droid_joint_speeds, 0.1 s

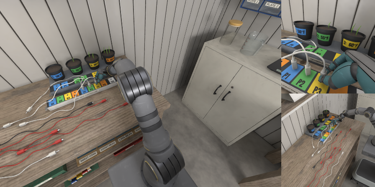R joints -5 34 -16 89 75 43 -46, 616 67 52, 2 61 -79, 100 0 2, 0, tips 15 32 104, 14 49 105, 6 38 53. Torso joints 481. Base. Head -30 49. Camera 5 119 571, 57 -34 -75, -51 -86 0

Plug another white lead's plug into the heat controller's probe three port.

[-0.03, -0.04, -0.04, -0.07, -0.11, 0.04, 0.16, 1.00, 0.000, 0.000, 0.000, 0.000, 0.000, 0.000, 0.000, 0.000, 0.000, 0.000, 0.000, 0.000, 0.00, 0.00, 0.00]
